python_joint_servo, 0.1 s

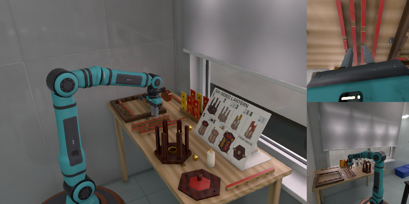R joints -7 -2 111 0 71 4, 617 67 94, -1 1 -100, -5 100 1, 30. Base. Camera -173 -1218 833, 48 78 -40, 84 -54 -6
arm.servo_j([-0.117, -0.033, 1.936, 0.008, 1.242, 0.067])
arm.gripper.move(0.030)
base.move(0.000, 0.000, 0.000)

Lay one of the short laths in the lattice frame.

arm.servo_j([-0.044, -0.036, 1.936, -0.002, 1.238, 0.158])
